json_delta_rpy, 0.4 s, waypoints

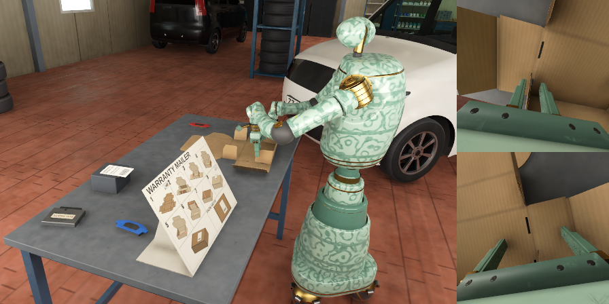R 474 -151 818, 40 1 -92, 3 -100 0, 110. L 437 100 856, -12 0 -99, 2 -100 0, 28. Base. Camera 202 1614 1571, 22 -88 -43, -96 -26 4

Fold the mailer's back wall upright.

{"right": {"position": {"x": -2.8, "y": 0.2, "z": -9.6}, "rotation": {"roll": 0.1, "pitch": -1.8, "yaw": -0.4}}, "left": {"position": {"x": 27.0, "y": 1.8, "z": 48.1}, "rotation": {"roll": -0.1, "pitch": -0.4, "yaw": 0.0}}, "base": {"forward": 0.0, "left": 0.3, "turn_left": 0.0}}
